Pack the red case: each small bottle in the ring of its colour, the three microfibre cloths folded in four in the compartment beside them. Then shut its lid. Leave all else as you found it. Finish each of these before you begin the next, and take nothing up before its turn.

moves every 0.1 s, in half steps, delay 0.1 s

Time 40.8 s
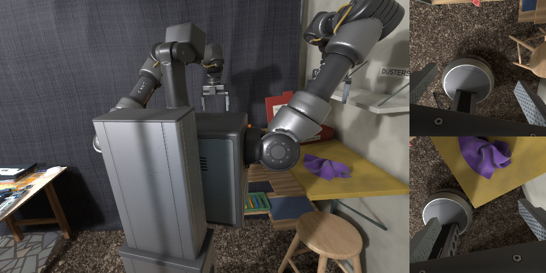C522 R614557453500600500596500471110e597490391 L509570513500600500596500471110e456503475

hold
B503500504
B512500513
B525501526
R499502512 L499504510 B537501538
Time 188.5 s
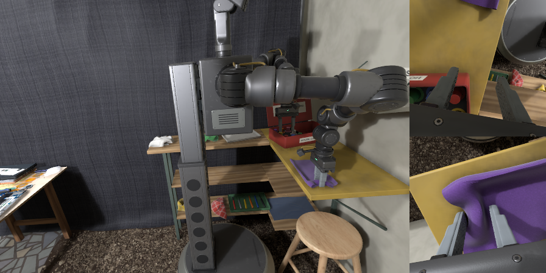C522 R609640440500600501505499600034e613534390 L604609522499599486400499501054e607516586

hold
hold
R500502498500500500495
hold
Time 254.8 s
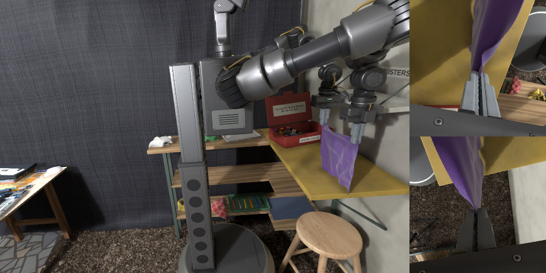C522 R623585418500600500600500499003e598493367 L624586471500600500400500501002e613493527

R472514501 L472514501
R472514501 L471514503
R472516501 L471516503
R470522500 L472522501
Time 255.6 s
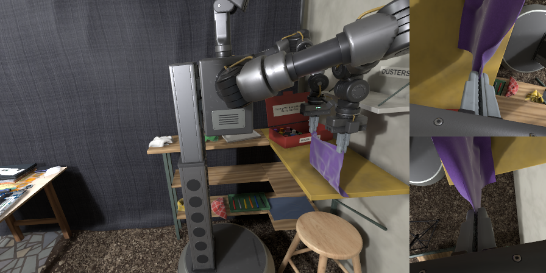C522 R612594418500600500600500499003e599498365 L612594471500600500400500501002e615499527

R470536500 L470536500
R470534500 L470534500
R470536500 L470534500
R470536500e510522503 L472536501
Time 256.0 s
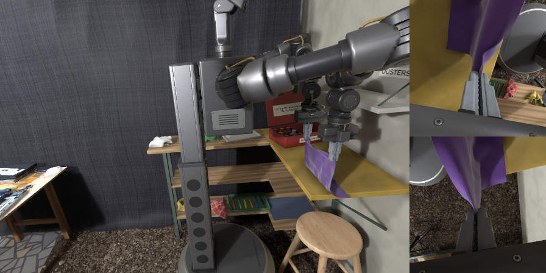C522 R606601418500600500600500499003e601504365 L606601471500600500400500501002e616503524

R470536500 L470536500
R470534500 L470536500
R472534501 L470534500
R476528501 L476528501
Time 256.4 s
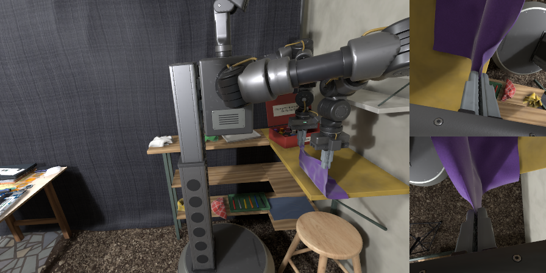C522 R600609418500600500600500499003e603509366 L600609471500600500400500501002e617509521

R482520500 L484520502
R490510501 L490512501
hold
R500500500
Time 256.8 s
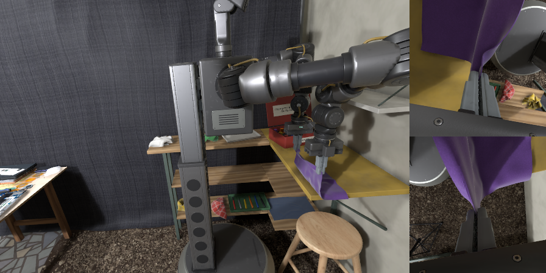C522 R596613418500600500600500498003e604513367 L596613471500600500400500501002e617514519

hold
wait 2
R506504501 L508504501
R514510500 L518508502500502500500
R524516501 L528516501
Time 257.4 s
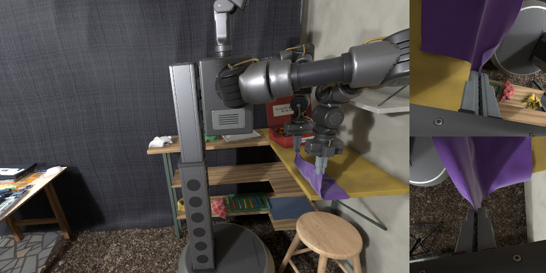C522 R596613418500600500600500499003e604514367 L597614471500600500400500501002e617514519

R532520500500502500500 L536520500500502500500
R536522500 L538522501500502500500
R536524500500504498500 L538522501500504500500
R532524502 L536522500
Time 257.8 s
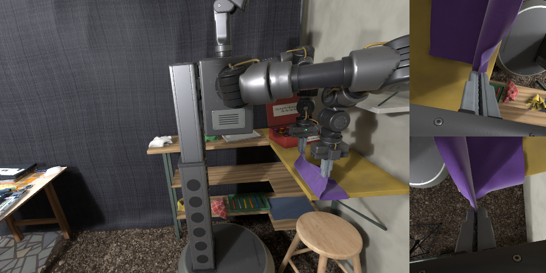C522 R602617418499600500600501498003e605517366 L603617471499600500400499502002e618517521

R530526500 L536524500500502500500
R528526499500502500500 L532526500500502500500e500514498
R526526501e505512507 L528526501
R522526501 L526526501
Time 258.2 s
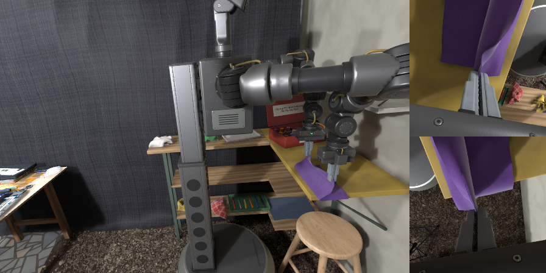C522 R609622418500600500600500496003e605521367 L611622471499600500400499504002e618520522

R520524500 L524524501
R516526502 L520528500
R518526500 L522526501
R518528500 L520530500
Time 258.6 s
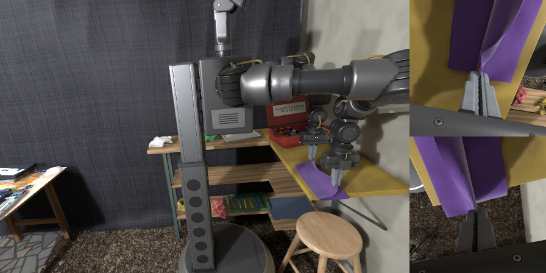C522 R613628418500600500600500495003e607524369 L616628471499600500400499504002e619524521

R516530500 L520530500
R516528502 L520528500
R516526502 L518528500
R514522500 L514524500
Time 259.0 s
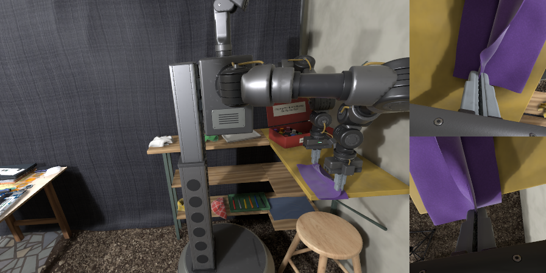C522 R616634419500600500600500495003e607529370 L620634471499600500400499504002e619528521

R510516499 L510516499
L506508501
R500502500
hold
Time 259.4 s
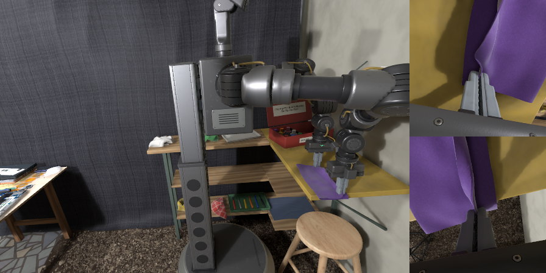C522 R619637419500600500600500495003e607532371 L622637471499600500400499504002e618531520

R500500500
hold
L500500500
R500500500500500500531 L500500500500500500532
hold
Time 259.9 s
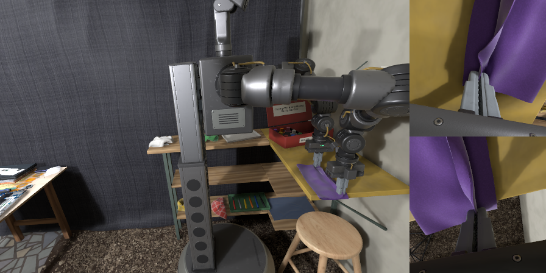C522 R619637419500600500600500495003e607532371 L622638471499600500400499504002e618531520

hold
hold
hold
hold
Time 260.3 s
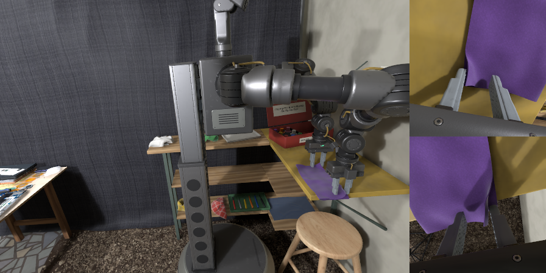C522 R619637418500600500600500495034e607532371 L622638471499600500400499504034e618531520

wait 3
R500490500500500500503 L500490500500500500503
R500480500500500500506 L500480500500500500506
R500468500 L500468500
R498460500500500500504 L498462500500500500505
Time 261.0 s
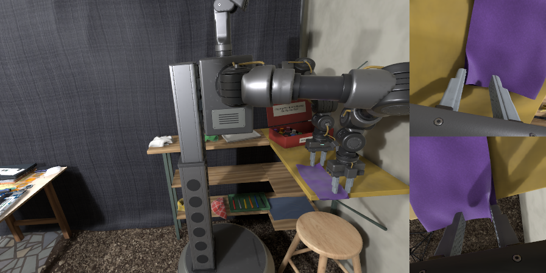C522 R619636419500600500600500495040e607530371 L623636471499600500400499504038e618530521

R500454502 L500456500
R500456502e498462498 L500456500
R500464500 L500464502e500466504
R500474500 L500472502
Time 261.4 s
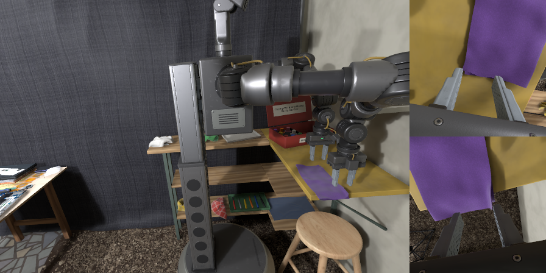C522 R619627419500600500600500495044e607524369 L622627471500600500400500504043e619524522

R500486500 L500484500
L500496500500500500503
R500500500 L500500500
hold
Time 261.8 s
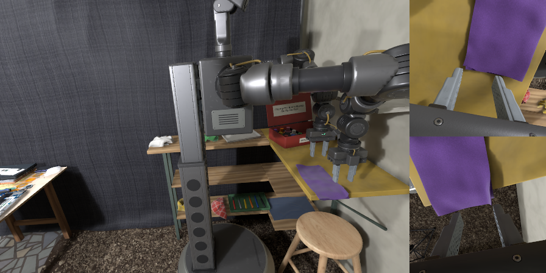C522 R619624419500600500600500495044e607521369 L622624471500600500400499504043e619520522

hold
hold
hold
R499498508500492500500 L497496506
R496498516500484500503 L494492513
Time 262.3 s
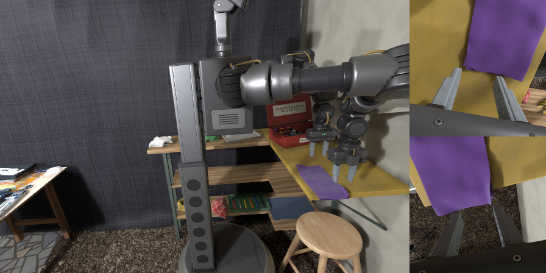C522 R618624419500600500600500495044e607521369 L622624471500600500400500504046e619520522

R495496526500474500500 L491488523
R492496531500468500500 L488486529
R492496533500464500500 L488482533
R492498533500464500500 L488482533500498500503
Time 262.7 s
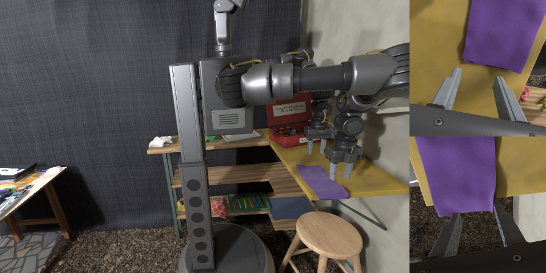C522 R618623423500600500599500512047e608521373 L621622475500600500400500504046e619519526

R492496535500464500500 L488484533
R492496535500462500500 L488484533
R492496535500462500500e510492533 L488482533
R492498535500464500503e510492533 L488482531
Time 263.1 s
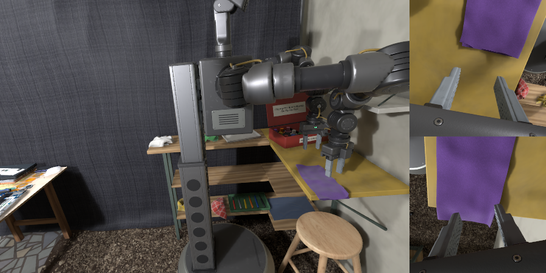C522 R616623430500600500593500537047e611520379 L618618482500600500400500503049e619516533

R492498535500464500500e510492535 L486482531
R494498534500464500500e510492537 L488482531
R494500534500464500500 L488484533
R494500534500464500500 L488484533500498500503
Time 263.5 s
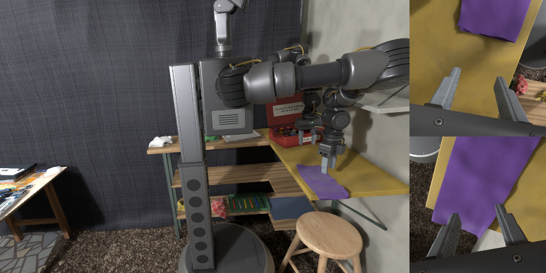C522 R615622437500600500580500560050e613518387 L616614488500600500400500503049e619512540

R493504537500464500500 L488484531
R495506544500462500500 L488482531
R496508548500464500500 L488482531
R496510550500464500500 L486482533502498502500e493478527
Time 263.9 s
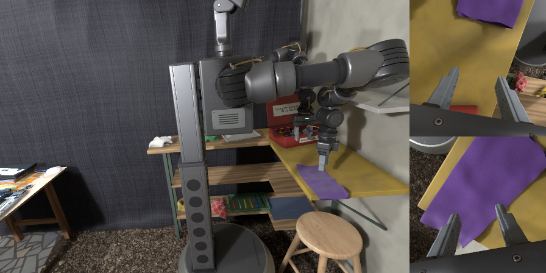C522 R613623445500600500562500579050e614519395 L613611495500600500400500503052e618509546

R498514552500464500500 L486484533
R498516552502462500500 L488482533
R500518552502464500500 L488484531500500500503
R500518552500464500500 L488482531
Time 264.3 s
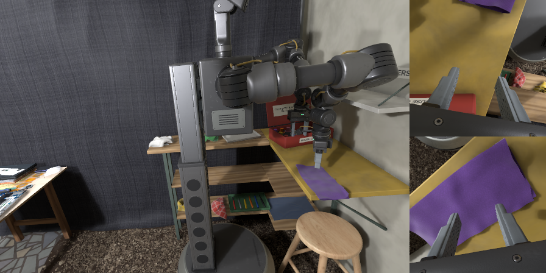C522 R613626455500600500539500592050e615521406 L611608501499600500400499502052e617506552

R500518552500464500500 L488482533
R498516550500464500500e497502558 L488484531
R499514542500470498500e496502550 L489488525
R500508532500478498500 L492490517500498500500
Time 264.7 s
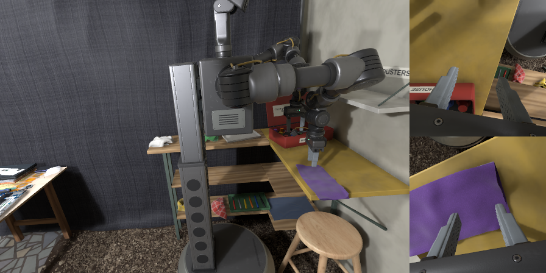C522 R613629466499600500515500599050e615523417 L608604508500600500400500502055e615503559

R500506516 L497494510
R502502504502496500500
hold
hold
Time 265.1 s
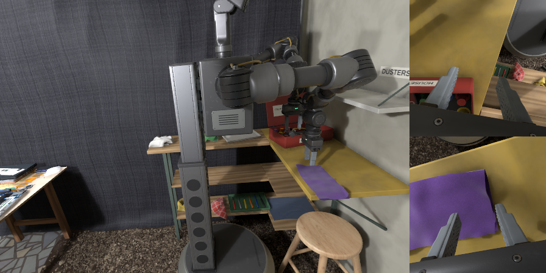C522 R613631470500600500504500600050e615524422 L607603510500600500400500501055e614502562

hold
R498504502
R500510504500500500497
R499518506
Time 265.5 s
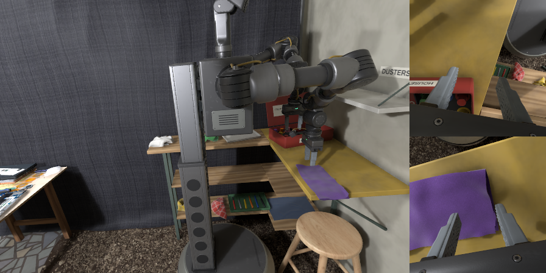C522 R613631470500600500504500600050e615524421 L607603510500600500400500501055e614502562

R499524506
R499526506
R499524506
R502520504
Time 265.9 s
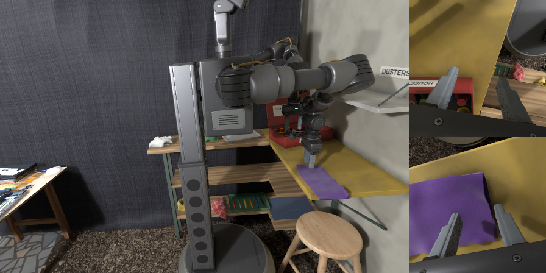C522 R613635471500600500504500600047e615528423 L607603510500600500400500501055e614502562

R500518502e500526502
R500514500500500500497e500528496
R500510498e501522494
Re500512496
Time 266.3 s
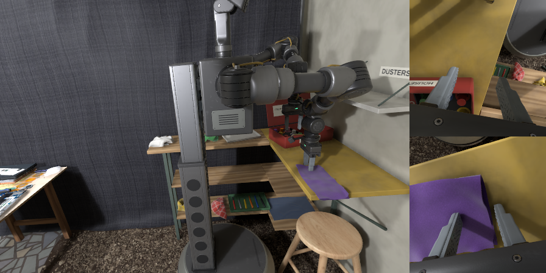C522 R613639472500600500504500600047e614533423 L607603510500600500400500501055e614502562

hold
hold
hold
hold
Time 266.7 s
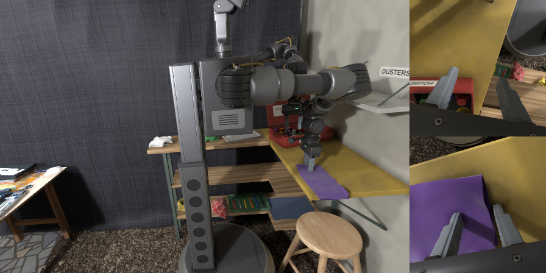C522 R613640472500600500504500600044e614534423 L607603510500600500400500501055e614502562

hold
hold
R500502500500500500492
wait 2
R500502502500500500497
hold
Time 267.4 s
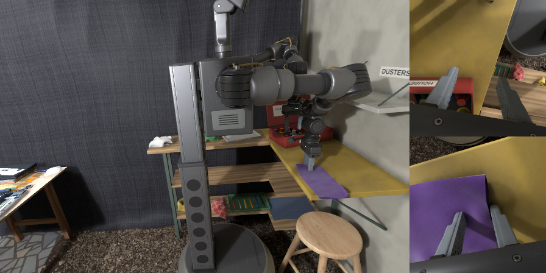C522 R613640472500600500504500600033e614534423 L607603510500600500400500501055e614502562

hold
hold
R500502500502500500492
hold
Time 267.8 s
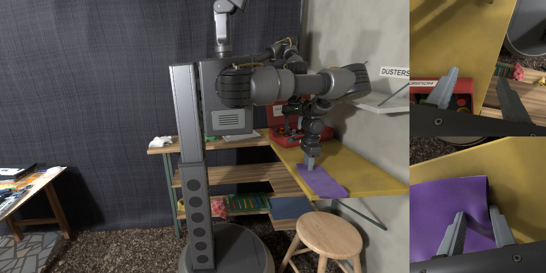C522 R613640472500600499504501600027e614534423 L607603510500600500400500501055e614502562

hold
hold
R500502500500500500490
R500502500500500500490
